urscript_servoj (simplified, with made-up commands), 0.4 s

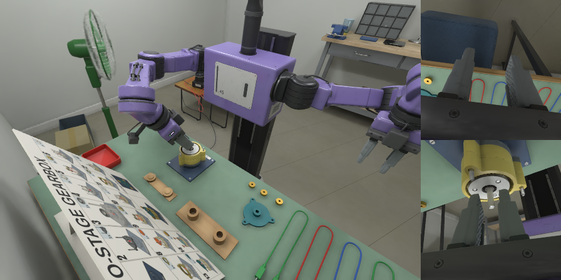R joints 99 0 90 54 -1 -132 -54, 462 70 101, -53 16 -83, -29 -96 0, 22. L joints 91 123 120 123 -5 -157 70, 231 513 151, 0 0 -100, 3 100 0, 40. Torso joints 626. Camera 770 424 501, -59 -49 -64, -66 75 3
right: servoj([1.7338, 0.0026, 1.5730, 0.9504, -0.0198, -2.3096, -0.9434])
right: rq_move(197)
left: servoj([1.5875, 2.1476, 2.1011, 2.1417, -0.0828, -2.7383, 1.2171])
left: rq_move(147)
set_torso([0.626])

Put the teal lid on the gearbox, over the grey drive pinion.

right: servoj([1.8549, 0.1979, 1.5843, 1.2299, -0.0368, -2.2802, -0.8762])
left: servoj([1.6343, 1.8869, 2.0215, 2.1503, -0.1608, -2.6795, 1.1379])
